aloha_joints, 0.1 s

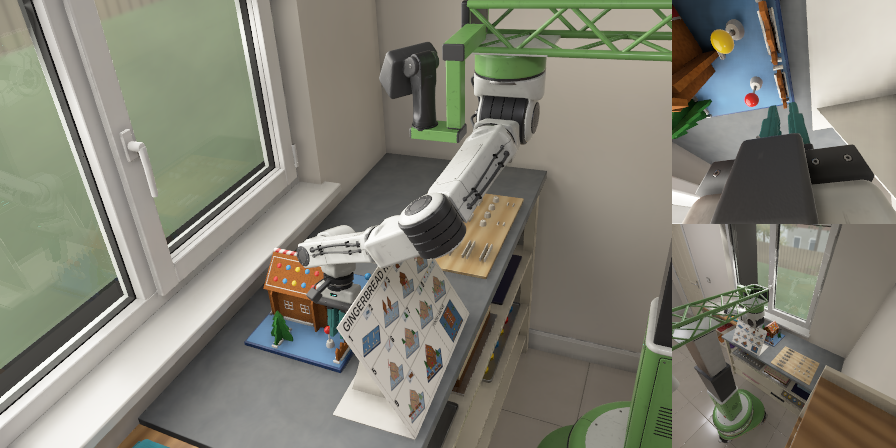R joints -89 82 118 101 -64 -68 68, 635 300 90, 0 20 -98, -100 -1 0, 16. Torso joints 600. Base. Camera 38 1234 1052, 45 -73 -52, -88 -46 -11
[-1.555, 1.438, 2.067, 1.763, -1.116, -1.184, 1.181, 0.17, 0.600, 0.000, 0.000, 0.000]

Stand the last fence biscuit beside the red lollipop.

[-1.583, 1.492, 2.002, 1.829, -1.169, -1.245, 1.189, 0.59, 0.599, 0.000, 0.000, 0.000]
